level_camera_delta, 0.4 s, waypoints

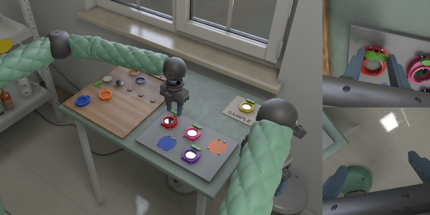R 241 726 529, 0 100 0, 57 0 -82, 110. L 31 934 1008, 0 100 0, 79 0 -62, 41. Camera 995, -2 67 74, 100 2 0

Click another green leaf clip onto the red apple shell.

R500500500500500500500 L500515500500500500490
